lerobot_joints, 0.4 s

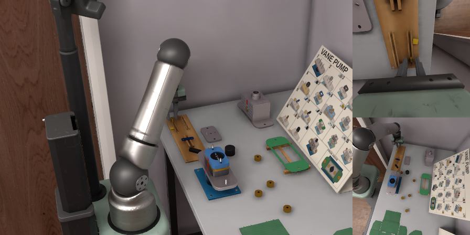R joints -33 36 39 101 -28 53 -8, 287 458 892, 0 0 -100, -100 -2 0, 20. Torso joints 462. Base. Camera -107 -1229 1993, 20 82 -54, 96 -27 -5
{"j1.pos": -32.8, "j2.pos": 35.7, "j3.pos": 39.1, "j4.pos": 100.8, "j5.pos": -27.7, "j6.pos": 53.4, "j7.pos": -7.6, "grip.pos": 18, "t1.pos": 461.7, "forward.pos": 0.0, "left.pos": 0.0, "turn_left.pos": 0.0}

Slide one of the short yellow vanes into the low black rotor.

{"j1.pos": -33.1, "j2.pos": 36.2, "j3.pos": 38.7, "j4.pos": 101.0, "j5.pos": -28.0, "j6.pos": 52.8, "j7.pos": -7.3, "grip.pos": 0, "t1.pos": 461.7, "forward.pos": 0.0, "left.pos": -0.2, "turn_left.pos": 0.0}
